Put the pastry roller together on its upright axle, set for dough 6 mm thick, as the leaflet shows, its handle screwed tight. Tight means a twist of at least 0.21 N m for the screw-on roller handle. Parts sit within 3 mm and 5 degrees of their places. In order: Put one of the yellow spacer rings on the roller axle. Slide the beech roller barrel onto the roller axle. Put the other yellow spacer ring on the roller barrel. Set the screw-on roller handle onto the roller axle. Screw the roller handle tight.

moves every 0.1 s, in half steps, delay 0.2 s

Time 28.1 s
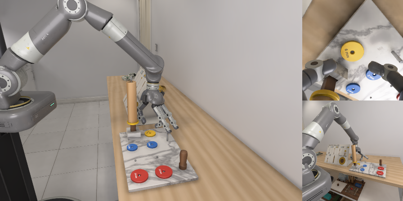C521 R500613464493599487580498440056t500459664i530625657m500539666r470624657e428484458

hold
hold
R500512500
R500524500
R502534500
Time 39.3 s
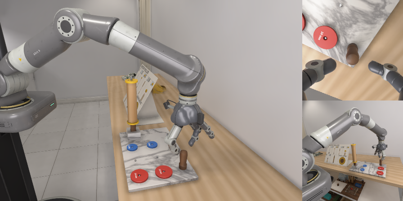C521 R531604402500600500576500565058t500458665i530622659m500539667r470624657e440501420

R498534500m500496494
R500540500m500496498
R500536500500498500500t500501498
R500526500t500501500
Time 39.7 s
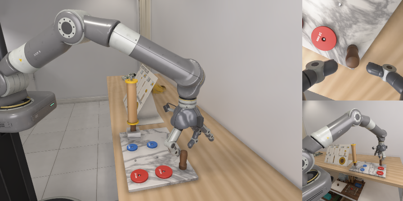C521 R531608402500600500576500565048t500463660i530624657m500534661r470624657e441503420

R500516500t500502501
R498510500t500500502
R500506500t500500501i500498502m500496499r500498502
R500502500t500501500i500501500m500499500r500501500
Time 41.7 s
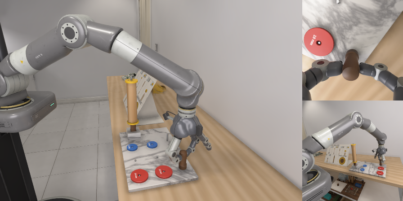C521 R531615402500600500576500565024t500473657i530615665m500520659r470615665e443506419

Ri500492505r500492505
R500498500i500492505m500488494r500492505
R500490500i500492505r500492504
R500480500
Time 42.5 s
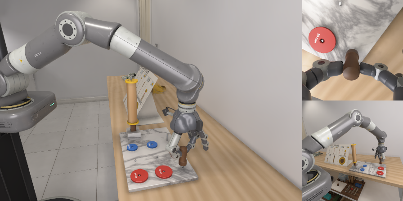C521 R530607402500600500574500568024t500473658i530599675m500520660r470598675e440501420

R476410518500462500500i500498501
R470408522500456502500
R468410524500452502500
R468416526500450502500
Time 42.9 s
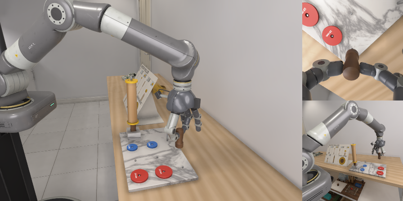C521 R526591405501600500556500583024t500473658i530598675m500520660r470595676e434492421

R466420530500448502500
R464424535500446502500
R463426537500446502500
R461430537500446502500
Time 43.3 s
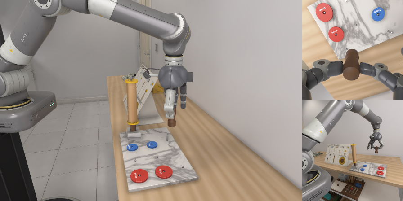C521 R518570413501600500515500599024t500473658i530597676m500520660r470595676e422478423

R459434541500446502500
R457438545500446502500
R455442549500446502500
R453444551500446502500
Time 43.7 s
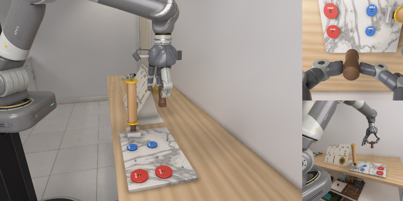C521 R510557420501600500478501598024t500473658i530597676m500520660r470595676e414472425

R451448553500446502500
R449452559500446502500
R447458565500448502500
R443464569500452502500
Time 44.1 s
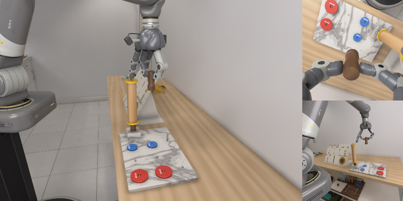C521 R500545432501600500441501580024t500473658i530597676m500520660r470595676e403465428

R441470569500456502500
R443478567502460502500
R451490561502470502500
R461498551500478502500
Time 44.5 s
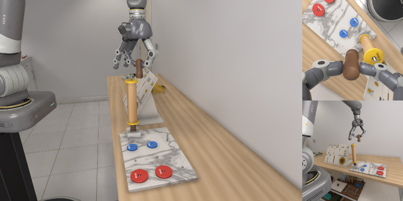C521 R488538447501600499416501554024t500473658i530597676m500520660r470595676e391459433

R475502536500486502500
R484504522500492502500
R492504508
R498502502
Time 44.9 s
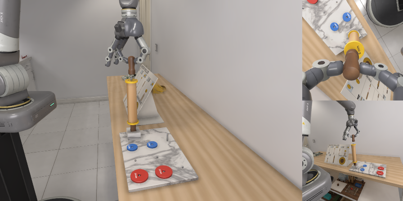C521 R480538457500600500409501541024t500473658i530597676m500520660r470595676e384457437

R500500500502500500500
hold
hold
R500504500
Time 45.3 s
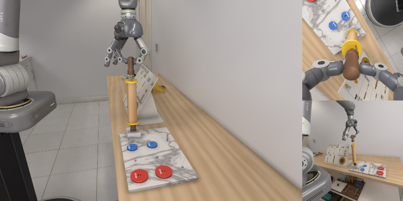C521 R479538458500600500408500540024t500473658i530597676m500520660r470595676e384457437

R500508500
R500510500
R500510500
R500510500
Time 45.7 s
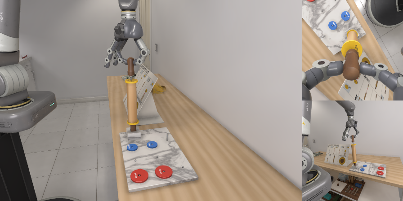C521 R479539458500600500408500540024t500473658i530597676m500520660r470595676e384457437

R500510498
R498510498
R498508500
R500508500
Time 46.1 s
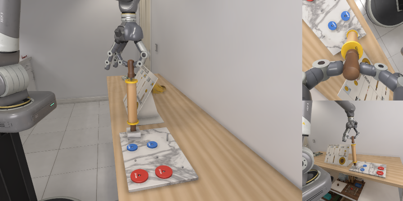C521 R479542458500600500408500540024t500473658i530597676m500520660r470595676e384457437

R500508500
R500506500
R500504500
hold
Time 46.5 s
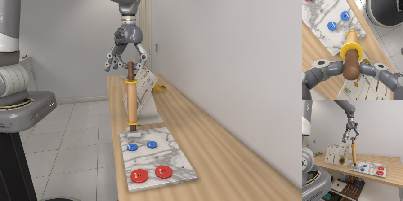C521 R479543458500600500408500540024t500473657i530597676m500520660r470595676e384457437

hold
R500502500500540500500
R500502500500582500500
R500502500500596500500
R500502500500596500500
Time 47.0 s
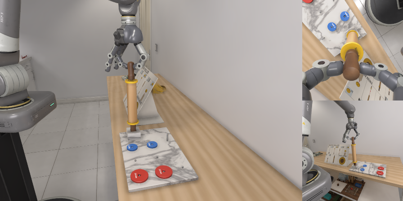C521 R479544458500600500414500551024t500474657i530597676m500520660r470595676e384457437

R500502498500596502500
R500502500500594502500
R500502498500596500500
R498502500500596500500
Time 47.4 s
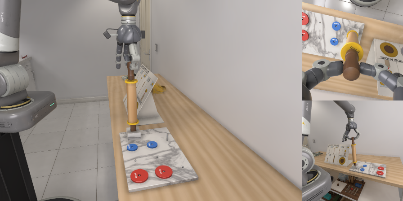C521 R479544458500600500470500595024t500474657i530597676m500520660r470595676e384457438

R498502500500596500500
R500502500500594500500
R500502500500594500500
R500502500500594500500
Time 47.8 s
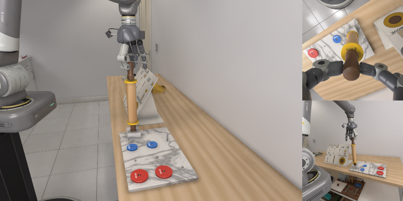C521 R479544458500600500542500591024t500474657i530597676m500520660r470595676e384457439

R500502500500596500500
R500502500500596500500
R500502500500594498500
R500502500500594498500
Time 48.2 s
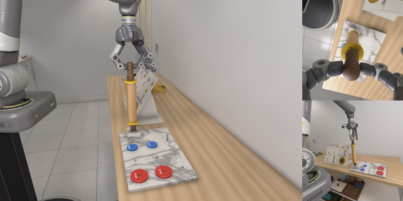C521 R479544458500600500595501530024t500474657i530597676m500520660r470595676e384457440

R500502500502596500500
R500502500502596500500
R500502500500596500500
R498502500500594500500
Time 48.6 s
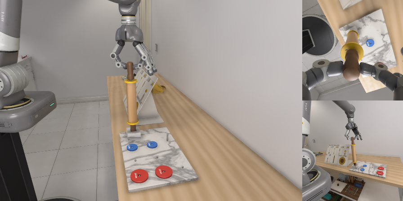C521 R479544458500600500594500467024t500474657i530597676m500520660r470595676e384457441

R500502500500594500500
R500502500500596500500
R500502502500596500500
R500502500500594500500
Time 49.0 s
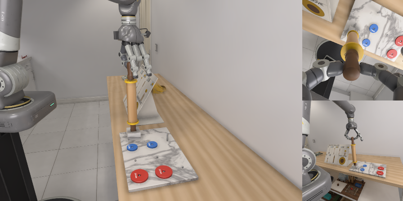C521 R479544458500600500548500412024t500474657i530597676m500520660r470595676e384457442

R500502500500594500500
R500502500500596500500
R500502500500596500500
R500502500498594500500
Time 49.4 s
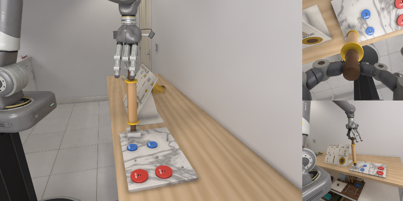C521 R479544458500600500477500403024t500474657i530597676m500520660r470595676e384457442

R500502500498594500500
R500502500500596500500
R500502500500596500500
R500502500500572500500
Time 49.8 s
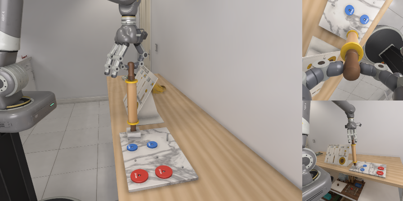C521 R479544458500600500413500451024t500474657i530597676m500520660r470595676e383457443

R500502500500534500500
hold
hold
R500502500500494500500t500504499i500499500m500490496
